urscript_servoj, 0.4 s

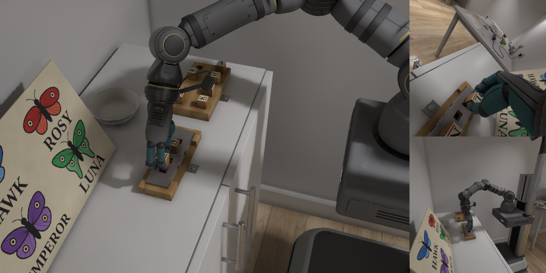R joints 25 65 71 79 -31 55 -58, 510 234 59, 1 -3 -100, -3 100 -3, 15, tips 13 26 104, 18 53 105, 3 53 105. Torso joints 478. Base. Camera 229 804 728, 23 -68 -70, -95 -32 -1
servoj([0.4286, 1.1360, 1.2364, 1.3739, -0.5466, 0.9595, -1.0055])
rq_move(208)
set_thumb([0.013, 0.026, 0.104])
set_index([0.018, 0.053, 0.105])
set_middle([0.003, 0.053, 0.105])
set_torso([0.478])
set_base([0.000, 0.000, 0.0000])

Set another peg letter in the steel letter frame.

servoj([0.4282, 1.1418, 1.2311, 1.3770, -0.5497, 0.9510, -1.0082])
rq_move(254)
set_thumb([0.014, 0.042, 0.099])
set_index([0.017, 0.043, 0.102])
set_middle([0.004, 0.048, 0.103])
set_base([0.000, 0.000, 0.0001])
